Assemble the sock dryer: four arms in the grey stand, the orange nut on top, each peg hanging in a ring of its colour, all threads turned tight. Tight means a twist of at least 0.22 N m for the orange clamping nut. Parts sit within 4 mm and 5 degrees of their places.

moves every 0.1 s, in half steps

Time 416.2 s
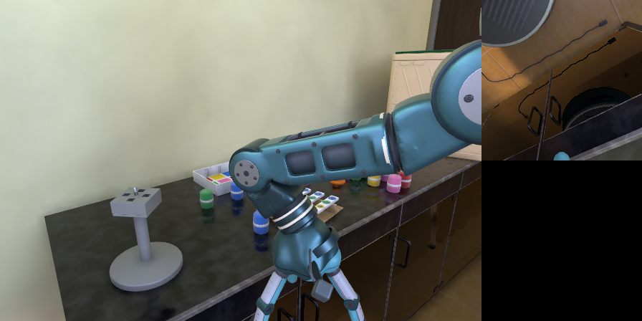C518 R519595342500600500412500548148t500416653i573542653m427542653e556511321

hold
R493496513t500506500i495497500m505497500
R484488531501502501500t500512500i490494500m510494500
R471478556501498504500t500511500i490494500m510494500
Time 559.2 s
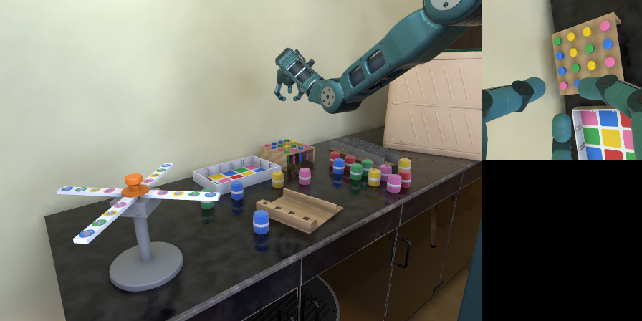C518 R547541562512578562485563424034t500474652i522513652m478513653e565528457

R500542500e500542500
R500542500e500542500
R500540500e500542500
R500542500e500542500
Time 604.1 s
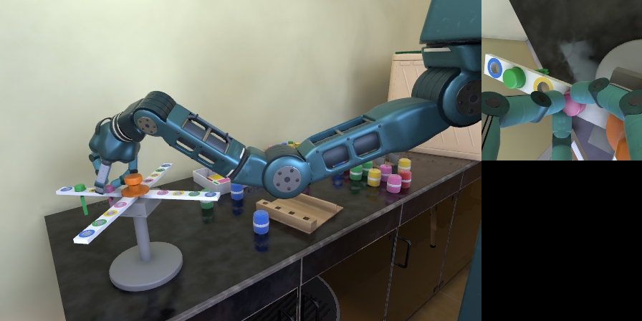C518 R421566409456587523576549458011t500494646i516509651m485509651e517556391

R497512500
R500502500
R500500500t500496502i489494494m511494494
Rt500487505i499499499m501499499
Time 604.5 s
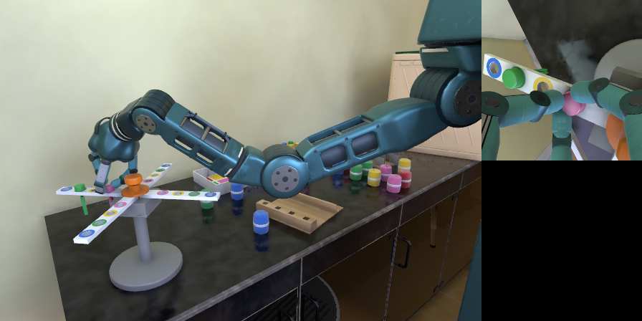C518 R421566409458588523577548458013t500492647i516509651m484509651e517555391

Rt500482506i506503501m494504501
Rt500485504i507504501m493504501
Ri507504501m493504501
Rm496502501
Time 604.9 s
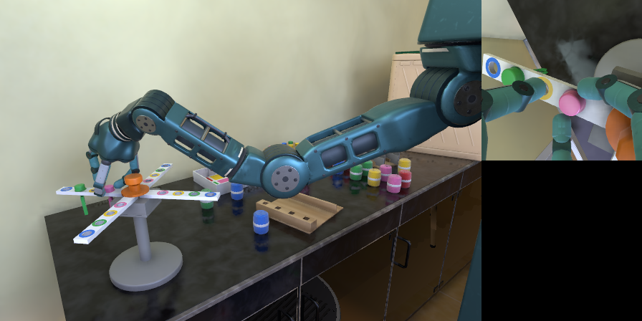C518 R421566409458588523577548458035t500474652i523513652m477513652e517555391

Ri501501500m499500500
R501494501
R501478501i499499500
R503458503
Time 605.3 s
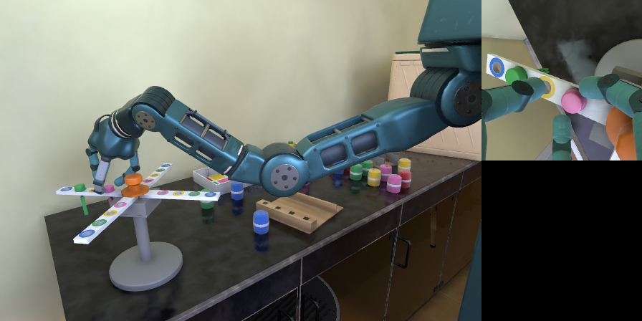C518 R421563409458588523577548458036t500474652i523513652m477513652e516555391

R516442521500502500500
R533434543500508500500
R549436567500512500500
R559444582500514500500
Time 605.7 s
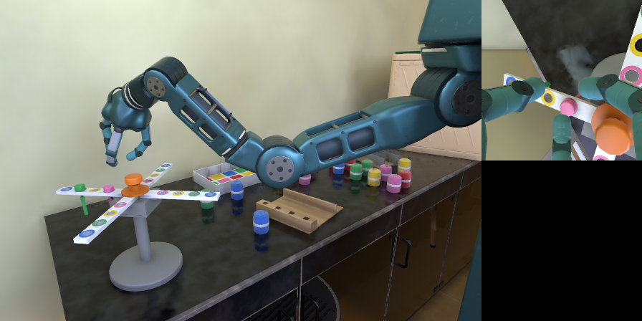C518 R429550419459587525574548454036t500474652i523513652m477513652e515552394

R568474594500518500500
R574506596499520499500
R575526598500520497500
R574528599501520499500
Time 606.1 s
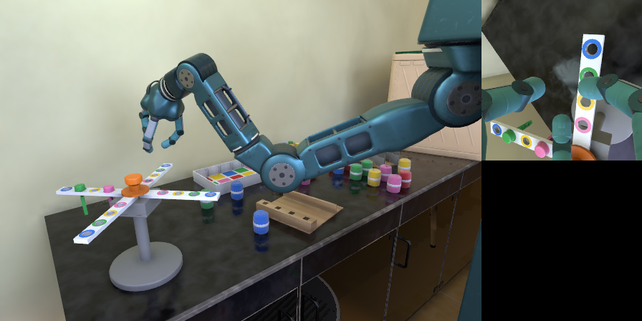C518 R445551439463588531567548444036t500474652i522513652m477513652e519559404

R574528599501522499500
R574528599500522500500
R574530599500522500500
R574530599501522499500
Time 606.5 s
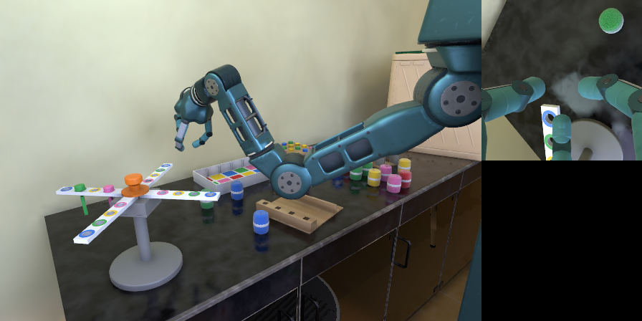C518 R461557460468587536558549434036t500474652i522513652m477513652e526568415

R572528598500524497500
R572528598499524499500
R575528598500524500500
R575528598501524499500
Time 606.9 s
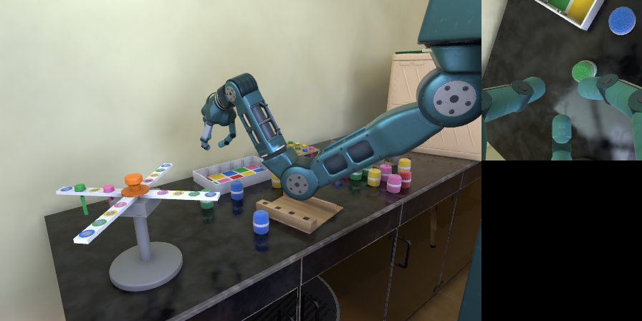C518 R477563480475588541546548425036t500474652i522513652m477513652e534573424

R572528598501524499500
R572530598500524500500
R572528598500524500500
R572528598500524500500
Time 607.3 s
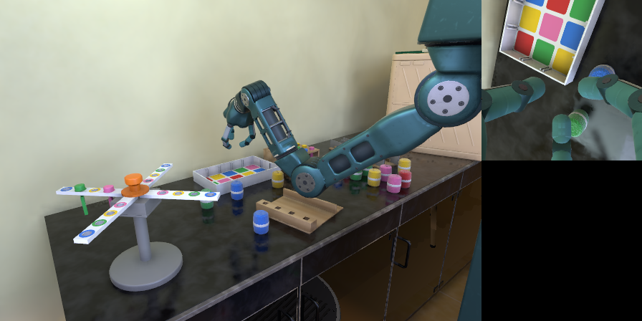C518 R493569501482588544532548418036t500474652i522513652m477513652e542577433

R572528598503522500500
R574528599501522499500
R572528598500522500500
R572526598500522500500
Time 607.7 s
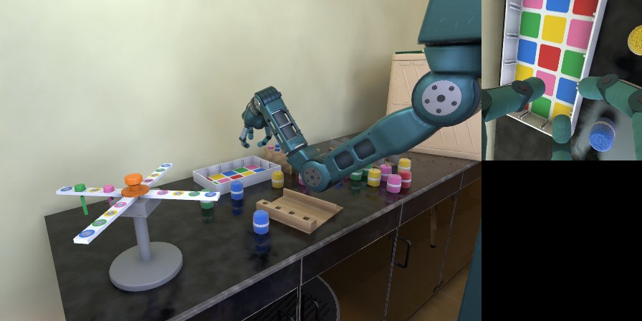C518 R509575521490588546519548414036t500474652i522513652m477513652e551577442

R574526596503522500500
R574526596503522500500
R574530599500520500500
R572528598500520500500
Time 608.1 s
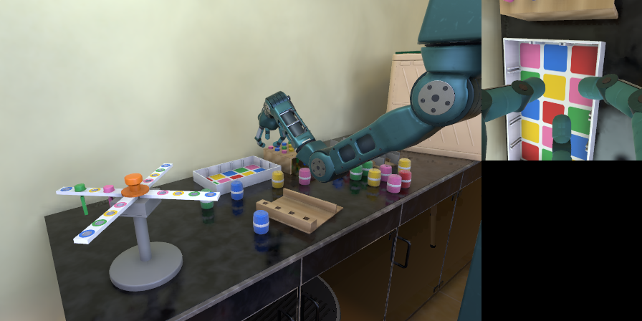C518 R526581542497588547505547412036t500474652i522513652m477513652e558574450

R568524591503518500500
R558522578503514500500
R546518561501510501500
R536512546500508500500
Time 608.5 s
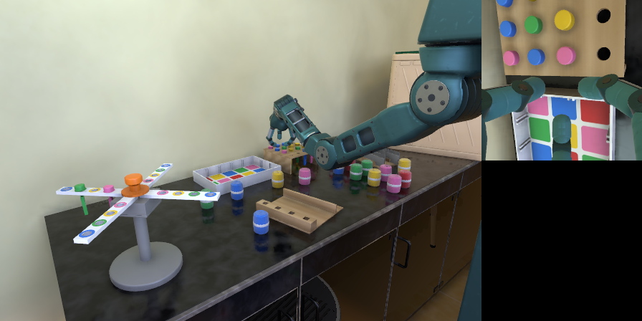C518 R538586557502588548497548412036t500474652i522513652m477513652e563569458

R525508532501506499500
R516504524501504499500
R510504515501504501500
R509502511
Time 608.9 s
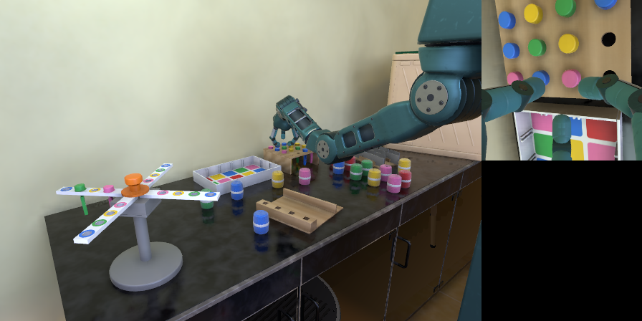C518 R541587561503588548494548413036t500474652i522513652m477513652e565565461

R506502506
hold
hold
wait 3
R497500500
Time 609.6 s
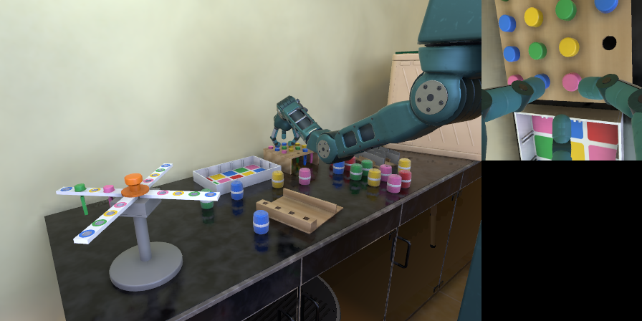C518 R542587562503587548494548413036t500474652i522513652m477513652e565565461

hold
hold
hold
R503516514
